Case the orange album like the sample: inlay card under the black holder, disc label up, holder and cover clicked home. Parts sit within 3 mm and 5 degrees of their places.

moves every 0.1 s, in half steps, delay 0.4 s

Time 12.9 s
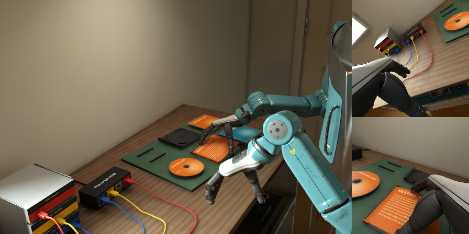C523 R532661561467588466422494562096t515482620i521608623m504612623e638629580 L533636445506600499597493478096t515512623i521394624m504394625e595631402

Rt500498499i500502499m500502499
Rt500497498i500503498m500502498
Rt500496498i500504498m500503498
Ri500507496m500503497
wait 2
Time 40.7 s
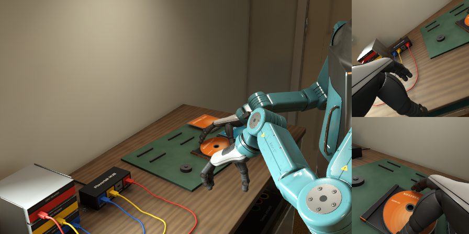C523 R533661562466589468421492561096t515479618i521609622m504615621e637624589 L531640466508600505594494466076t515499624i521408626m504407625e562600383

hold
Rm500499500
hold
hold
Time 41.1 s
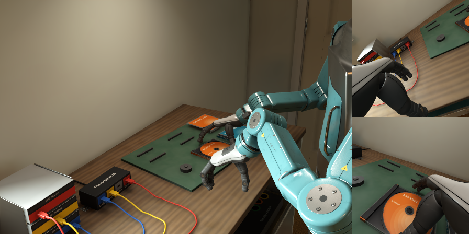C523 R533661562466589468421492561096t515476616i521617617m504619619e637624589 L531640466508600505594494466076t515499624i521408626m504407625e562600383

R500478513502500496500t500494497i500506496m500505496
R498460532505500494500e485476533
R495468564512502488500m500505496e477466545
R493492592517504482500e473462545
R491502606520506476500
R492504609522504477500
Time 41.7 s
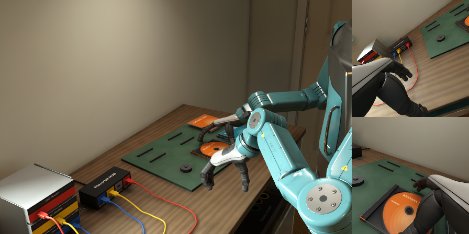C523 R533657565468590470421493561096t515472614i521621614m504621616e636622592 L531640466508600505594494466076t515499624i521408626m504407625e562600383

R492504609522504477500
R492504609522504477500
R490504608522506477500
R491504606522506477500
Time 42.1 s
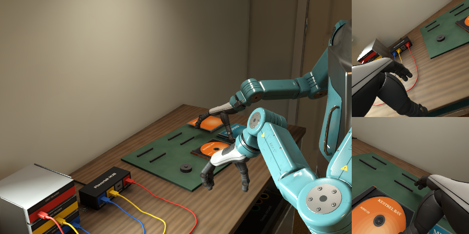C523 R532657587482597484422496563096t515470613i521623613m504624614e630614601 L531640466508600505594494466076t515499624i521408626m504407625e562600383

R493504592518504480500
R495504573516502485500
R497502540510502492500
R498500514
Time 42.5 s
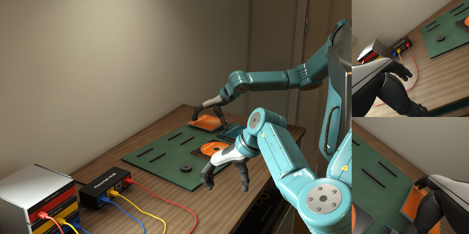C523 R530658610499600499424499565096t515470613i521623613m504624614e623609604 L531640466508600505594494466076t515499624i521408626m504407625e562600383

hold
hold
R500510500
R500522500
